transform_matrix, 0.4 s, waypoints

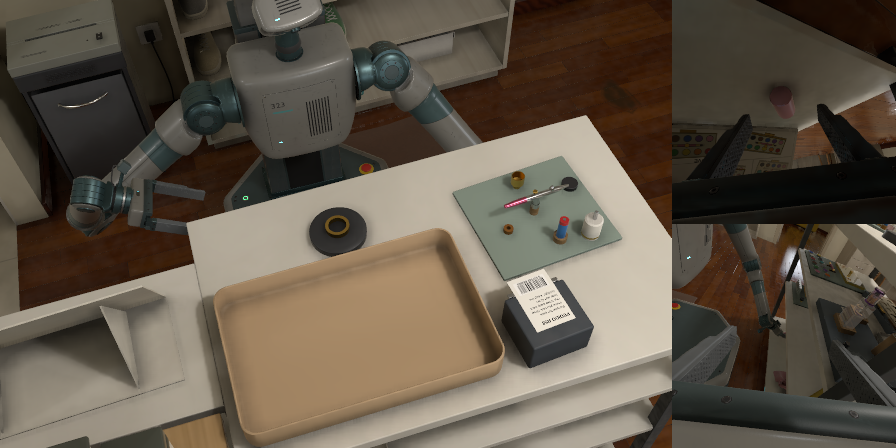R 346 -300 755, 13 89 -44, 97 -4 22, 128. L 541 367 137, 61 46 -65, -61 80 0, 90. Base. Camera 1557 -156 2189, -60 9 -80, 24 97 -8
right matrix: -0.184 0.974 0.134 0.346 0.455 -0.037 0.890 -0.300 0.871 0.224 -0.436 0.755; gripper: 0.128
left matrix: -0.514 -0.606 0.608 0.541 -0.390 0.796 0.463 0.367 -0.764 0.001 -0.645 0.137; gripper: 0.090
base: 0.000 0.000 0.000

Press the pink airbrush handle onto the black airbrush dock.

right matrix: -0.183 0.974 0.134 0.346 0.455 -0.037 0.890 -0.300 0.871 0.224 -0.436 0.755
left matrix: -0.489 -0.654 0.577 0.586 -0.419 0.756 0.502 0.400 -0.765 0.004 -0.644 0.091
